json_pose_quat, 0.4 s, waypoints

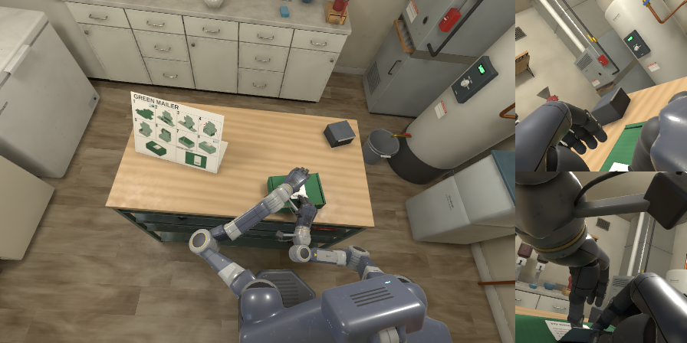R 478 3 981, 86 2 -51, 48 -39 79, 0, tips 14 42 124, 17 52 125, 6 45 63, -10 43 56, -22 41 51. L 550 -13 994, 38 -37 -85, -60 60 -53, 52, tips 14 -12 125, 21 -79 126, 4 -79 125, -12 -80 122, -27 -82 109. Base. Camera 108 287 1972, 45 -9 -89, -3 -100 9
{"right": {"position": [0.478, 0.003, 0.981], "rotation": [0.265, 0.723, 0.483, 0.417], "gripper": 0.000, "thumb": [0.014, 0.042, 0.124], "index": [0.017, 0.052, 0.125], "middle": [0.006, 0.045, 0.063], "ring": [-0.010, 0.043, 0.056], "little": [-0.022, 0.041, 0.051]}, "left": {"position": [0.550, -0.013, 0.994], "rotation": [0.108, -0.369, 0.887, -0.256], "gripper": 0.052, "thumb": [0.014, -0.012, 0.125], "index": [0.021, -0.079, 0.126], "middle": [0.004, -0.079, 0.125], "ring": [-0.012, -0.080, 0.122], "little": [-0.027, -0.082, 0.109]}, "base": [0.000, 0.000, 0.000]}

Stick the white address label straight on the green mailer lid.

{"right": {"position": [0.479, 0.004, 0.982], "rotation": [0.263, 0.721, 0.487, 0.416], "thumb": [0.023, 0.055, 0.119], "index": [0.019, 0.040, 0.120], "middle": [0.006, 0.045, 0.062], "ring": [-0.010, 0.044, 0.056], "little": [-0.021, 0.040, 0.052]}, "left": {"position": [0.546, -0.014, 0.974], "rotation": [0.106, -0.369, 0.888, -0.254], "gripper": 0.051, "thumb": [0.015, -0.013, 0.125], "index": [0.021, -0.080, 0.125], "middle": [0.004, -0.079, 0.126], "ring": [-0.012, -0.079, 0.122]}}
